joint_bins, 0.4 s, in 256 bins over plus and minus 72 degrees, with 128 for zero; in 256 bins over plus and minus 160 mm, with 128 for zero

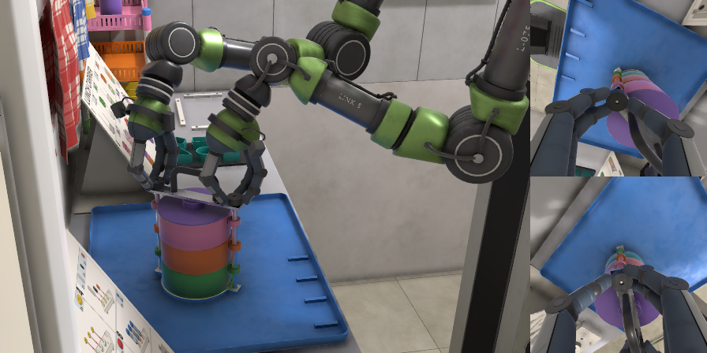R joints -18 25 81 21 -71 147, 633 -2 203, 0 0 -100, -63 -77 0, 17, tips 0 -16 144, 12 14 146, -12 21 147. L joints -25 3 110 -26 -82 -142, 504 76 202, 0 0 -100, 96 29 0, 18, tips 0 18 144, 12 -18 147, -12 -15 146. Torso joints 755. Base. Camera 660 1103 761, -18 -87 -45, -98 19 2

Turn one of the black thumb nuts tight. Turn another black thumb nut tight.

132 136 116 152 105 77 52 128 125 128 128 132 129 128 131 128 124 136 118 106 101 173 54 128 132 128 128 125 128 128 124 128 128 128 128 128
